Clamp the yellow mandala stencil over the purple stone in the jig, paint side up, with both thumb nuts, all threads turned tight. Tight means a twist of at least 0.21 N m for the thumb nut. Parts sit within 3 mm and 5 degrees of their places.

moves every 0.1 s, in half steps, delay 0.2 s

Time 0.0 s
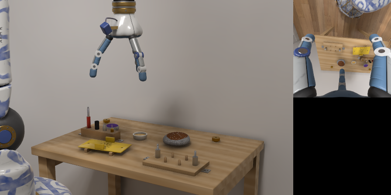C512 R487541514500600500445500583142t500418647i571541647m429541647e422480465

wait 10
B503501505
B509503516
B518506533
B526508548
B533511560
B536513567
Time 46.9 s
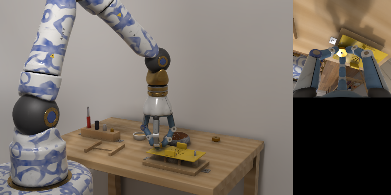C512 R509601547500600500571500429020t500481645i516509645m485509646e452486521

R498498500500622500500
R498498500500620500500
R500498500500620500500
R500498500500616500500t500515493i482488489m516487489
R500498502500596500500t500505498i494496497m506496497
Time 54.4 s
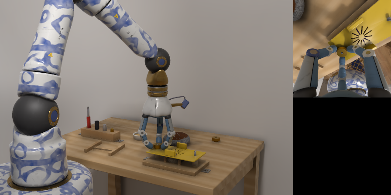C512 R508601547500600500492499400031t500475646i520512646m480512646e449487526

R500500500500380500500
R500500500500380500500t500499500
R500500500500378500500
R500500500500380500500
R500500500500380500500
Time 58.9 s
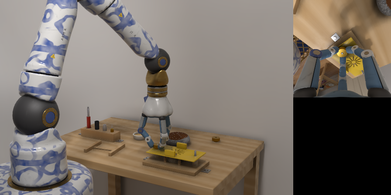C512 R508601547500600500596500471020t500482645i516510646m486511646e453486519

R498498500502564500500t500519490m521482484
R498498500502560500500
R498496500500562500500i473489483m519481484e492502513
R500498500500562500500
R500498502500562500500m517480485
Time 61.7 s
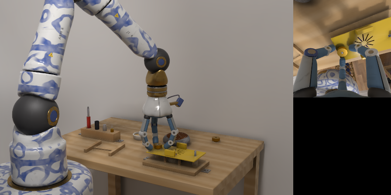C512 R508601547500600500514500401041t500472646i525514646m476515646e450486524

R549476543500438500500
R563484555500416500500
R566492559500404500500
R568498560500398500500
R570500562502396498500
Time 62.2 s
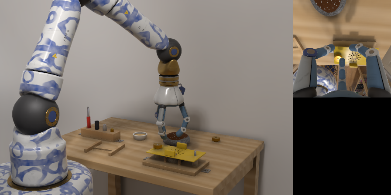C512 R519594556500600500557500418044t500470646i526515646m474515646e454489528

R568500560502398498500
R568500560502398500500
R568500560502398500500
R568500560502398498500
R566500559502398498500
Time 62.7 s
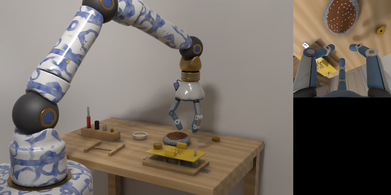C512 R537594572499600499600501498044t500470646i526515646m474515646e469499536

R568504558502398498500
R568510558502398498500
R565520557502400498500
R552538547502420500500
R537550533502442500500
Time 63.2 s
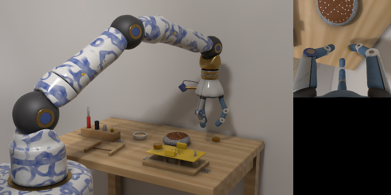C512 R554596588500600500561500579044t500470646i526515646m474515646e487517542

R521544517502468498500
R505526507
R500512502
hold
hold
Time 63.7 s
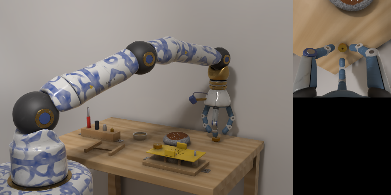C512 R561605594500600500529500596044t500470646i526515646m474515646e496536546

hold
hold
R500500500
R498510500t500501500
R498522502498498500500t500503500i496497499m504498499
R498526502t500501500i499499500m501499500
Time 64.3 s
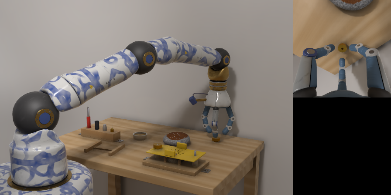C512 R561606594500600500530500595044t500470646i526515646m474515646e496536546

R498522502t500506500i494497500m506497500
R500510500t500510501i491495501m509495501
R500504500t500511501i490495501m509495501
Rt500506500i495497500m505497500
Rt500505497i493496496m507496496
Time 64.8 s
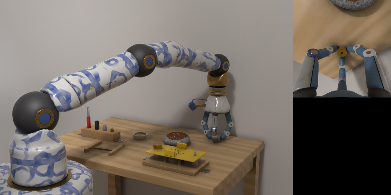C512 R561611594500600499529501596028t500478647i519511647m481511647e496538546

Rt500509495i488493493m512492493
Rt500511494i485491491m515491491
hold
hold
R500486500t500511495
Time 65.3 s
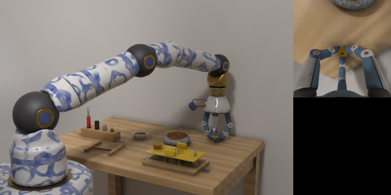C512 R561611594500600500529501596021t500481646i516509646m484509646e496538546

R500468498500496500500m515492492
R497438494500482500500i485491492
R494416487500462500500
R484412462500446500500
R474424435500436500500
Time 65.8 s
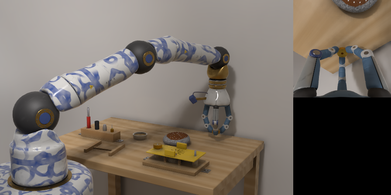C512 R561602593500600500520500598021t500481646i516509646m484509646e495535546

R464448412500432500500
R458474401500432500500
R456492396500432500500
R455498394498432500500
R455500394498432500500
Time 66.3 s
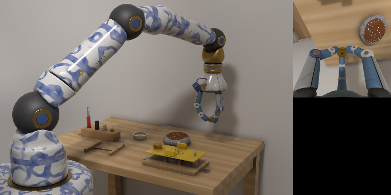C512 R553588574501600501463500593021t500481646i516509646m484509646e487510531

R455500394498432502500
R458498395498432502500
R460500397498434500500
R461502403498438500500
R465504416498448502500
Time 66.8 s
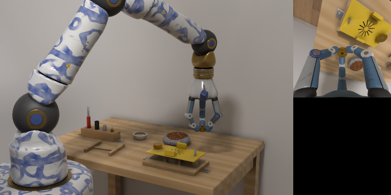C512 R541588546500600501416500554021t500481646i516509646m484509646e476494512

R477508445498466502500
R490510473
R496506488500496500500
hold
hold
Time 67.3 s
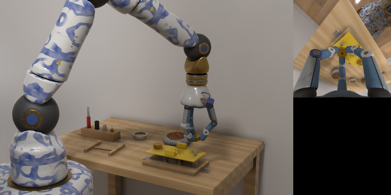C512 R535590531500600500403500525021t500481646i516509646m484509646e469489504

R500500502
hold
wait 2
R500504502
R500508502
R502510502
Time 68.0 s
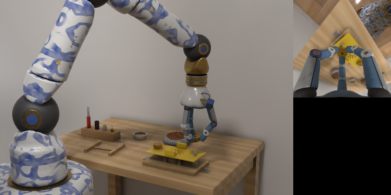C512 R535590530500600501403500525021t500481646i516509646m484509646e468489503

R502510500
R500510500
R498510500
R500510500
R500510500
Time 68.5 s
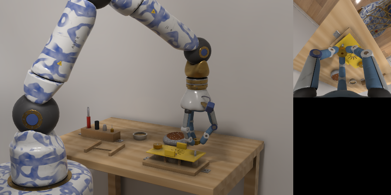C512 R535593531500600501403500525021t500481646i516509646m484509646e470489504

R500510500
R500510500
R500510500
R500510500
R500510500
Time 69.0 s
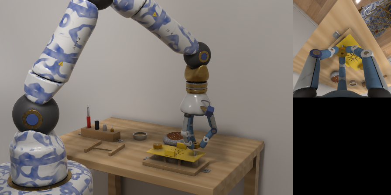C512 R535595531500600501403500525021t500481646i516509646m484509646e471490504

R500510500
R500510500
R500498500
R500498500
hold
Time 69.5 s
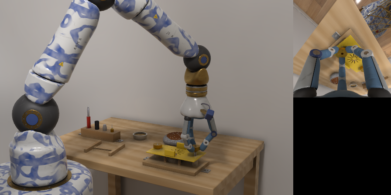C512 R535598531500600501403500525021t500481646i516509646m484509646e472491504

hold
hold
Ri484492491m515493492
R500498500
R500492500
R500484500
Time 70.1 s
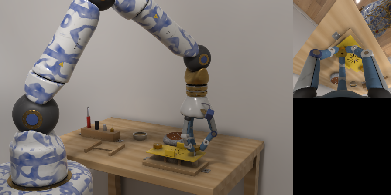C512 R535597531500600501403500525021t500481646i516509646m484509646e472491504

R500474500
R500468500
R498472500
R500482500
hold
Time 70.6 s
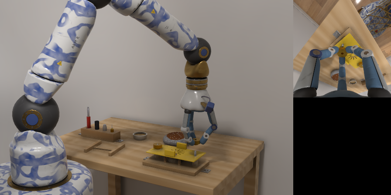C512 R535592531500600501403500525021t500481646i516509646m484509646e470489504

hold
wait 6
R498504498
R498508498
R500510498
R500510498
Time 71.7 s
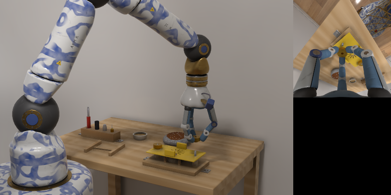C512 R535591531500600501403500525021t500481646i516509646m484509646e469489504

R500510498
R500510500
R500510500
R500510500
R500508500
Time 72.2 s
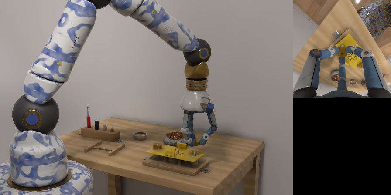C512 R535594530500600501403500525021t500481646i516509646m484509646e470490504

R500508500
R500510500
R500510500
R500510500
R500510500
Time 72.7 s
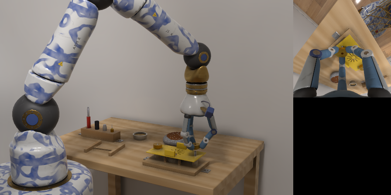C512 R535596530500600501403500525021t500481646i516509646m484509646e471490504

R500510500
R498510500
R498510500
R500508500
R500508500
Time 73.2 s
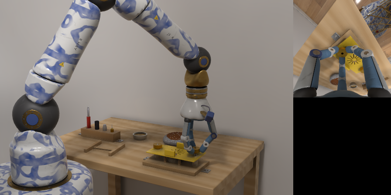C512 R535599530500600501403500525021t500481646i516509646m484509646e473491504

R500508500
hold
R500498500
hold
hold
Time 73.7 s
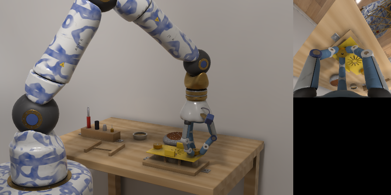C512 R535600530500600501403500525021t500482646i516509645m484509646e473491504

hold
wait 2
R498500500500524500500t500517491i478488486m522489487
R498500500500552500500t500519490i475486484m525487485
R498500498500584502500
R498500498500608502500i474488484
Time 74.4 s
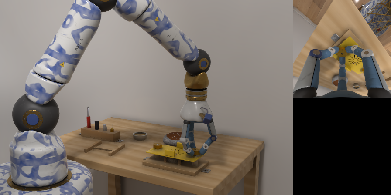C512 R535600530500600501407500536021t500482646i516508645m484510645e473491504

R498500498500618502500i474490484m524484484
R498500498500622500500
R498500498500620500500
R498500500500620502500
R498500500500622502500i474491484m523483484
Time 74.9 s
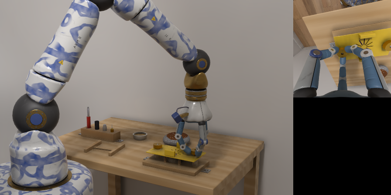C512 R535600530501600501478500597020t500482645i516507645m485511646e471491509

R498500500500620502500
R498500500500620500500
R498500500500620500500
R498500500500622502500i473491484m523482484
R498500500500620502500
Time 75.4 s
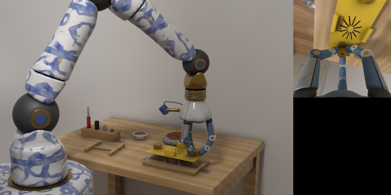C512 R534600530501600500577499564020t500483645i516508645m485511646e469491514

R498500500500620502500
R498500500500620500500
R498500500500620500500
R498500500500620500500
R498502500500622500500
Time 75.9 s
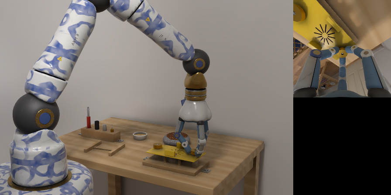C512 R534600531500600500592500462020t500483645i516508645m484511646e468492521

R498502500500620500500t500517491i472492483m523481483
R498500498500620502500
R498500498502620502500
R498502498500622500500
R498502500500622500500
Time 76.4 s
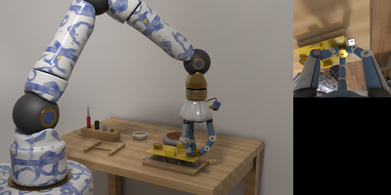C512 R535600531500600500509500400020t500483645i516509645m484510646e467493528

R498502500500622500500
R498502500500616500500t500514493i480492489m518486488
R498502500500598500500t500505498i493498497m507495497
R498502500500566500500t500499500i501500500m500501500
R498502500500514500500t500499500i501501500m499500500
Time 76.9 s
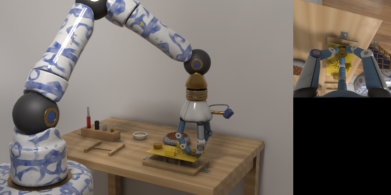C512 R535600530500600500417500444020t500482645i516508645m484510646e465497536

R498502500500464500500t500499500i501502500m498500500
R498500500500420500500t500498500i501502500m498501500
R498500500498392500500t500497500i502502500m497502500
R500498500498380500500t500497499i502502500
R500498500500380500500t500499500
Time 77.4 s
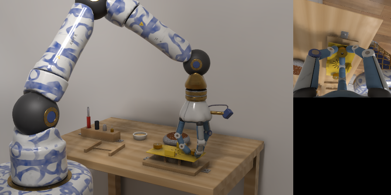C512 R535601531500600500430500429027t500479646i519510646m482511646e465497536

R500496498500380500500i501500500
R498496498500380500500t500499500i501501500m499500500
R500498500500380500500t500498500i502501500m498500500
R500500500500380500500
R500500500500378500500t500498501
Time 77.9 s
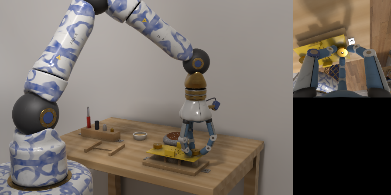C512 R534600530500600499530499405032t500476646i521512646m479513646e466493527

R500500500500380500500i501500501
R500498500500380500500
R500500500500380500500
R500500500500380500500
R500500500500380500500
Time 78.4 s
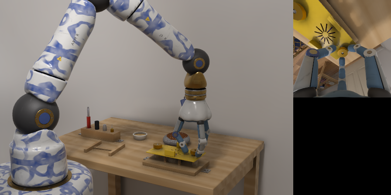C512 R534600531500600500599500484036t500474647i523513647m478513646e468491520

R500498500500380500500
R500498498500380500500
R500500500500380500500
R500500500500380500500
R500500500500378500500
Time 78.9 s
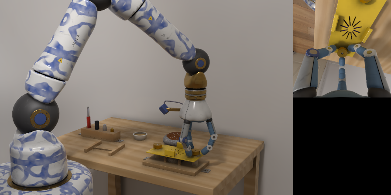C512 R534600530500600500560500580036t500474647i523513647m478513646e470491514

R500500500500378498500
R500500500500378498500
R500500500500382500500
R500500500500380500500
R500500500500382500500t500503500i497499500m502499501
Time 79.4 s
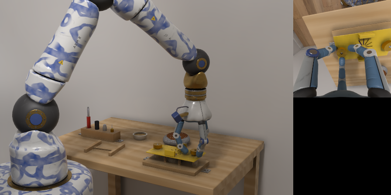C512 R534600530500600500457500590036t500474647i523513647m478513646e471491509

R498498500500402498500t500505500i495498500m507496501
R500498500500430498500t500505500i495497500m504498500
R500500500500462500500t500505500i495497500m505497500
Rt500501499i498499499m502499499
Rt500509496i490494494m512493494
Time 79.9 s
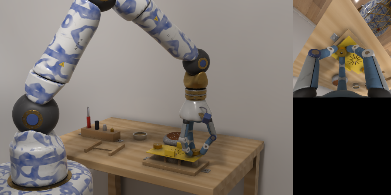C512 R534600530500600500404500527027t500478647i518510647m482510647e473491504

Rt500516492i481489488m521488487
R500500500500504500500t500522489i476486484m526485483
R500498500500524500500
R498498500500550500500t500520490
R498498500500582500500i477488485
